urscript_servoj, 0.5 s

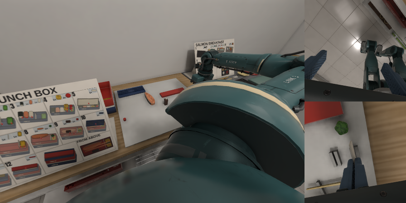R joints 75 124 -87 100 -83 79 8, 162 -637 68, 1 -1 -100, -53 -85 0, 2. L joints 121 85 -87 132 -65 112 -128, 273 330 223, 0 0 -100, 0 -100 0, 110. Torso joints 361. Base. Head -53 42. Camera 80 -67 446, 45 -59 -67, -80 -60 0
servoj([1.3065, 2.1644, -1.5110, 1.7514, -1.4548, 1.3776, 0.1346]) # right
rq_move(250) # right
servoj([2.1044, 1.4850, -1.5239, 2.3049, -1.1262, 1.9564, -2.2320]) # left
rq_move(0) # left
set_torso([0.361])
set_base([0.000, 0.000, 0.0000])
set_head([-0.9266, 0.7327])

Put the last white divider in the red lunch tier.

servoj([1.2850, 2.0979, -1.1980, 1.8301, -1.4058, 1.6508, 0.1862]) # right
rq_move(254) # right
servoj([2.1053, 1.4824, -1.5232, 2.3030, -1.1246, 1.9576, -2.2308]) # left
set_base([0.000, 0.000, -0.0001])
